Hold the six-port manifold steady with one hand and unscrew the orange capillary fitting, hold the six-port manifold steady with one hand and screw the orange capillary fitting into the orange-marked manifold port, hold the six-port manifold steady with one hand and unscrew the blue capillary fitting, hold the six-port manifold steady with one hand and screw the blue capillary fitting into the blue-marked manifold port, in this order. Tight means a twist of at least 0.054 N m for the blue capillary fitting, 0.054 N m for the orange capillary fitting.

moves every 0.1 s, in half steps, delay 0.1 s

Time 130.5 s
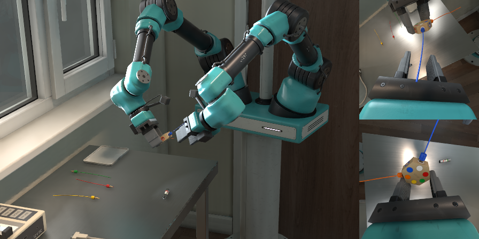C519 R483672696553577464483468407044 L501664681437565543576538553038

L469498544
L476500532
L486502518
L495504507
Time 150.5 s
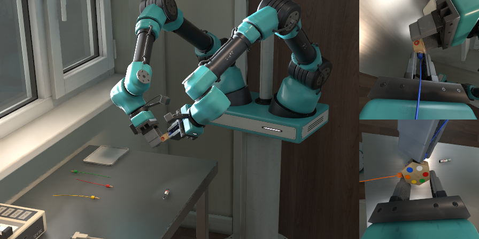C519 R483672696553577464483468407044 L494666696438565544492439579015

L497504488434568546500
L495504489434568546500
L493500489433570548500
L493498489433570546500
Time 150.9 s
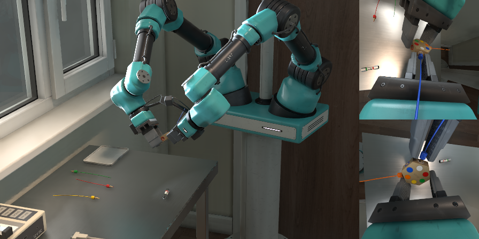C519 R483672696553577464483468407044 L493667694438565543549490586015

L492498492433570546500
L488496494433572546500
L488494494433572548500
L489492498433570548500
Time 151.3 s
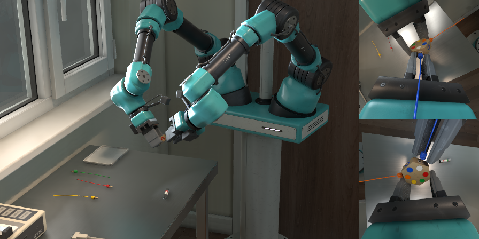C519 R483672696553577464483468407044 L492667692438566543578547541015

L492492500433568546500
L490490502433570546500
L493490504434570546500
L495490507433570546500
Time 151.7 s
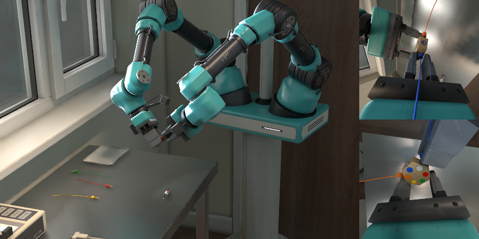C519 R483672696553577464483468407044 L489665691438565543558575470015

L496490509434568546500
L498492509436568545500
L500494510434568546500
L501494512436566545500
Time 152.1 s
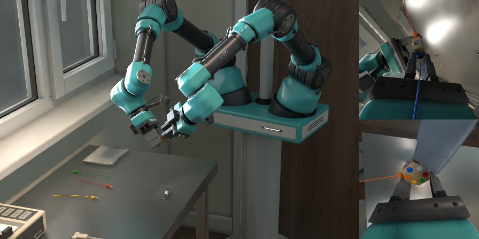C519 R483672696553577464483468407044 L489663693438565544503557418015

L503496512434568546500
L506498509436568545500
L509500510436568545500
L508502508436566543500
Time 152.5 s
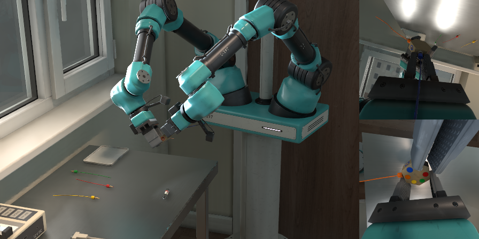C519 R483672696552577464483468407044 L489662696438565544447506416015

L508502508434566546500
L510506506434566546500
L509506504438564543500
L507504503454550531500
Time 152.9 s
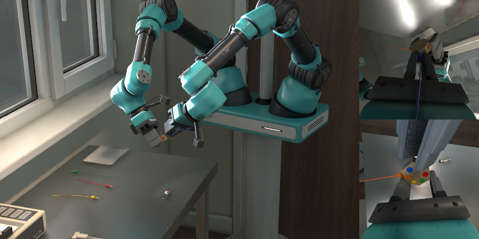C519 R483672696552577464483468407044 L491663697438565543422451461015

L504504501473528518485
L502502500488512509500
L500500500497504503500
hold
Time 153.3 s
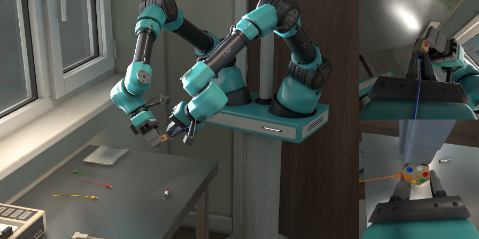C519 R483672696552577464483468407044 L492663698438565543426433494009

hold
hold
L496496499527472482500
L493494497553446463500
L491494496564434457500
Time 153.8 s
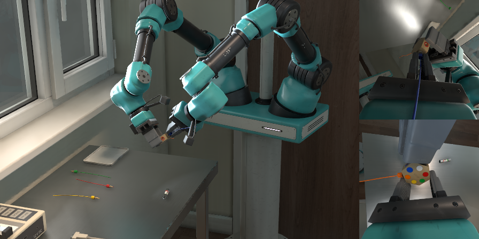C519 R483672696553577464483468407044 L492663698438565543423438484008

L490494494564432457500
L490496492566432454500
L491498490566432454500
L493500489566432454500
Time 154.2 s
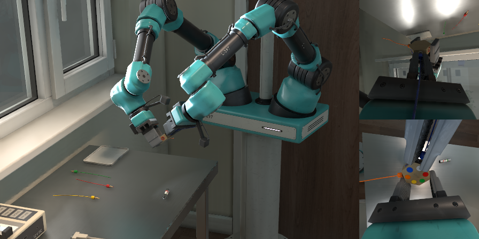C519 R483672696553577464483468407044 L490662696438565544433485427008

L495500489562432457500
L495502489562432457500
L497504488566432454500
L499506488566432454500
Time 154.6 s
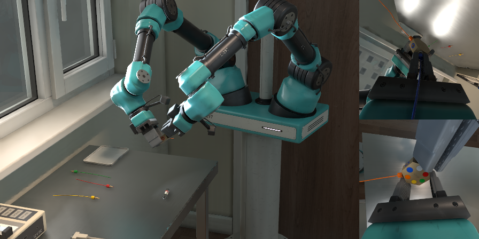C519 R483672696553577464483468407044 L489662694438565543481541411008

L502508489566430454500
L504508491566430454500
L506508492566430454500
L507510494567428452500
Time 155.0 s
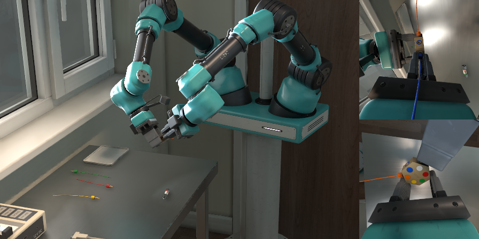C519 R483672696553577464483468407044 L489664692438565544541574447008

L509508496565430452500
L510508500567430452500
L511506502567430454500
L511506504567428452500
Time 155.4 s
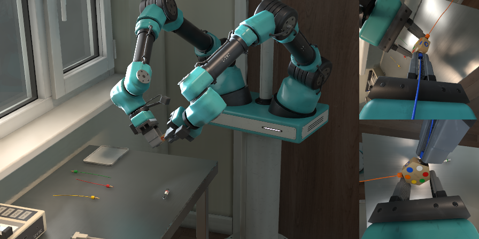C519 R483672696553577464483468407044 L491666691438565544577562517008

L512504506565430452500
L510502508567428452500
L508500508566430454500
L506498509566432454500
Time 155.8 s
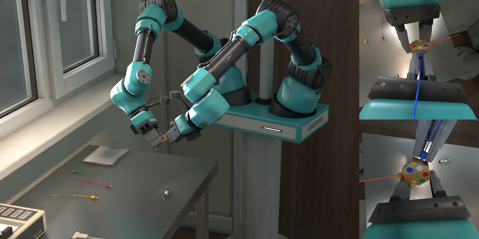C519 R483672696553577464483468407044 L493667693438565543564510576008

L507496511566432454500
L504494509564434455500
L502492510564432455500
L500492510566430454500
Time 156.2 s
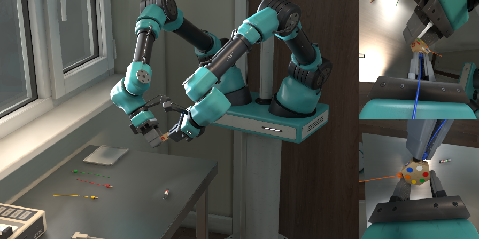C519 R483672696553577464483468407044 L494666695438565544514454588008

L498492509564432457500
L497490505562436457500
L497492503546454469500
L498496500525472482510
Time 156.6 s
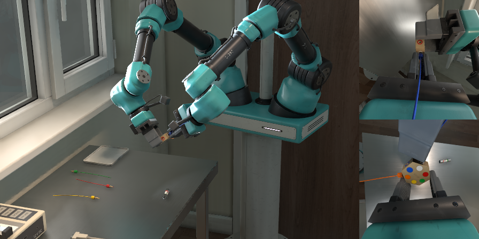C519 R483672696553577464483468407044 L494665697438565544455425548008

L500498500510486491507
hold
hold
hold
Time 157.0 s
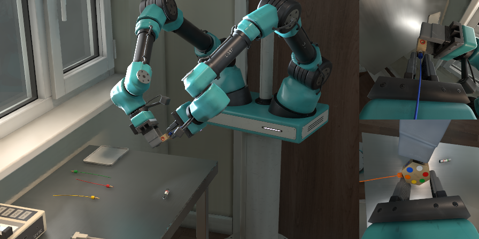C519 R483672696552577464483468407044 L493664697438566543443425533015

hold
L502504498475528518500
L503506495449556536500
L505510493436566545500
L504508491436566545500
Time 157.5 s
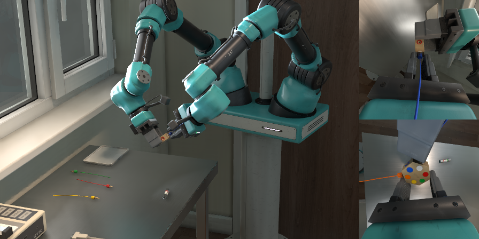C519 R483672696553577464483468407044 L494665697438565544469429563015

L502508489434568546500
L498506490434568546500
L498506490434568546500
L495504489434570546500
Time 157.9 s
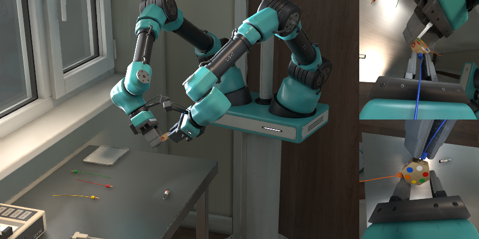C519 R483672696553577464483468407044 L494667694438565543529467590015

L493500487433570546500
L491498490433570546500
L490498492433570546500
L490496494433570546500
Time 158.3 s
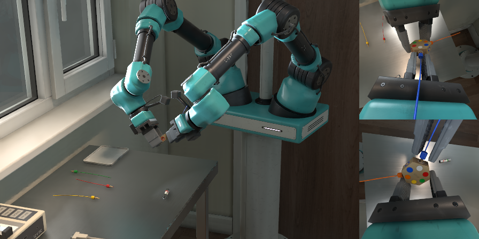C519 R483672696553577464483468407044 L493667692438566543573527563015

L491494496433570546500
L489492498434570546500
L490492500433572548500
L492490502433572548500
